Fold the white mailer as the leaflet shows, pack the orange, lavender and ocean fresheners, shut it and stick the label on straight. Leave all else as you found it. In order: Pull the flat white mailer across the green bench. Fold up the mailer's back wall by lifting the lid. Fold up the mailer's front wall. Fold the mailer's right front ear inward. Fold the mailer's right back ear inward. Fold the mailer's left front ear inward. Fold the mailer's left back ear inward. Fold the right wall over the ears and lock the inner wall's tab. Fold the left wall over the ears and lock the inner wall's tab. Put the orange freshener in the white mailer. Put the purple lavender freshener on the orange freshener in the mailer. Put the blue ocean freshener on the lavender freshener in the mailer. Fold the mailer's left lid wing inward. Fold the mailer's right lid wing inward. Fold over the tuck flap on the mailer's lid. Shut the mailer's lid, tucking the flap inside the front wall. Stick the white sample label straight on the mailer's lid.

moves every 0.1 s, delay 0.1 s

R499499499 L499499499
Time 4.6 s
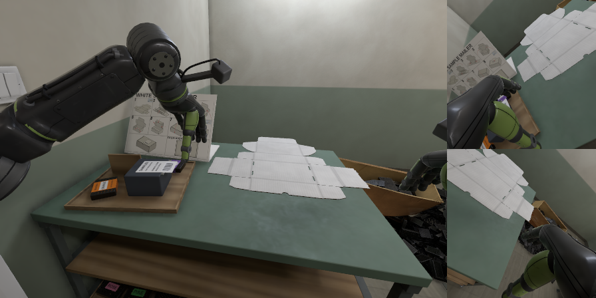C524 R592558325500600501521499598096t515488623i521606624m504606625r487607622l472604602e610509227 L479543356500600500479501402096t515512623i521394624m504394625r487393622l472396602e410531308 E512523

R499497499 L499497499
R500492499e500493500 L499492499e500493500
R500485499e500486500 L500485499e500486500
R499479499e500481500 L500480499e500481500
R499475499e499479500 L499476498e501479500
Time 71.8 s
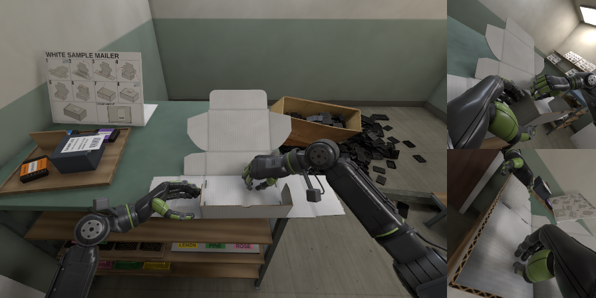C542 R520620343483597518403480514008t515535624i521558626m504558625r487559622l472560609e592604277 L477609321597523491489509401053t515487625i520419626m504418626r488419622l472417609e419629231 E501542

L515501500501496500500t502471493i500516497m500509498r500506500l500506500
L509501501501497500500t503468490i500518497m500511498r500506500l500506500
L507500501500498500500
Rt506490502 L507500501500498500500t502484495i500512498m500509499r500508500l500508500
L508500501501498500500t502493499i500507499r500508500l500508500
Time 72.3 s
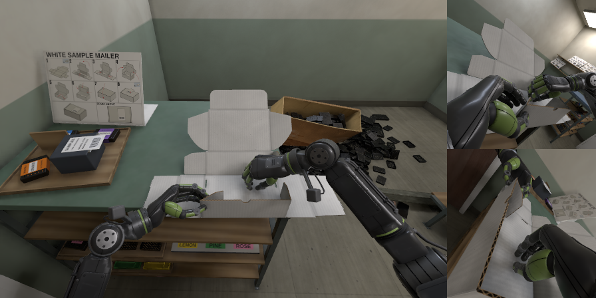C542 R521620343483597519403480514007t514536625i521558626m504558625r487559622l472560609e592604277 L483609321597523498495511401013t515461619i520436623m504430623r488426622l472425609e423630229 E501542

L508500501500498500500t502488497i500509498m500506500e503501497
Rt507490502 L508501502500499500500t502488496e501500498
L507501501t502486495i500508498m500505499r500504500l501503500e500500499
L508501500t501489497i500507499m500504500r500506500l501505500e498500500
L509501500t500493498i500506499m500502500l500505500e497500500
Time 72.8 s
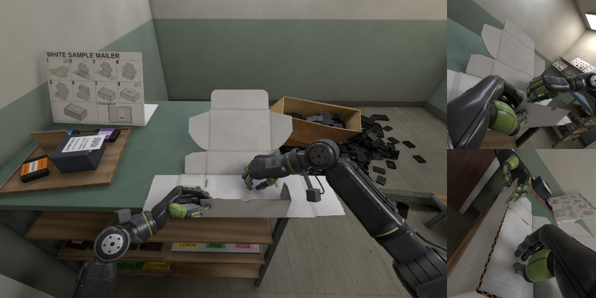C542 R521620343483597519403481514009t514535625i521558626m504558625r487559622l472560609e593604277 L486609320597523501498512401003t516458620i520441623m504439623r488435622l472433609e424630227 E501542

Rt508492501 Lt500498500i500504499m500499501e499500500
L497500503500500501500i500503499m500499500r500500499l500501500
Rt508492502 L474498507503498503500t500499500i500501500m500500499r500498500l500498500
L454497513505497504500t500500499i500498500m500499500r500495500l500495500
L444497520505496504500t500501499i500496500m500496500r500494501l500493500
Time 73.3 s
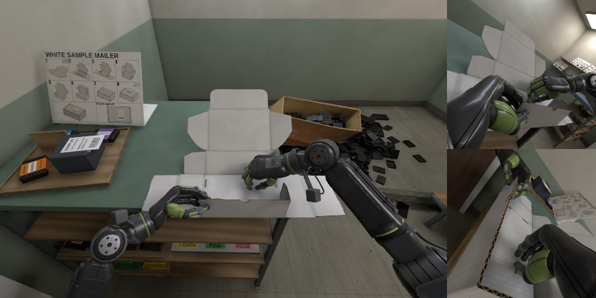C542 R520621343483597518403480514006t515537623i521558626m504558625r487559622l472560609e591604277 L482609320597525502499513401005t516461622i521441624m504440623r488439621l472437609e419629226 E501542

R497516498 L448497526505496504500t499510501i500489501m500490501r500487500l500489500
R498517498t508488503 L456499532505496504500t499520503i500485502m500485502l500486500e486496521
L467500540505496504500t499520503i500487501m500486502r500490500e494498530
L479502549505496504500t500515502i500492501r500493500l500493500
L489503553505496505500t500508501i500496500
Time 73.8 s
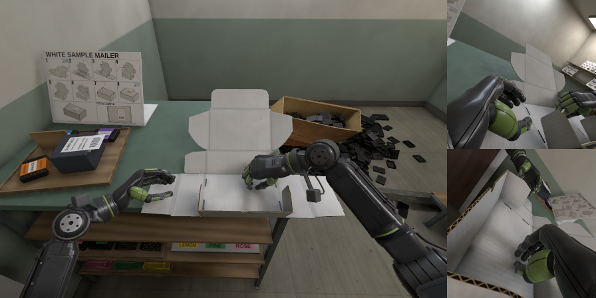C542 R521621343483597519403480514006t515537623i521558626m504558625r487559622l472560609e592604277 L457608336594531512505523403036t515476623i521426625m504426625r488425622l472421609e409625236 E501542

L495503555505495505500t500504500m500498500
L498503555505495504500t500502500
Rt508489503 L500504556505495504500
L504506555504496504500t500501500
L509509553503497504500
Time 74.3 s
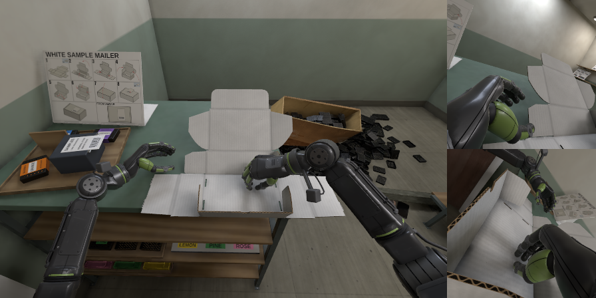C542 R520621343483597519403480514007t515537623i521558626m504558625r487559622l472560609e592604277 L453609366590537523510533406048t515485624i521422625m504421625r488420622l472418609e413622260 E501542

L519510547502497503500
L535508534501498501500
L538505519503501501500t500511500i500489500m500490500r500490500l500490499
L523499506508504503500t500515500i500485500m500485500r500486500l500487498
Rt507488504 L508495498512506505500e500497504
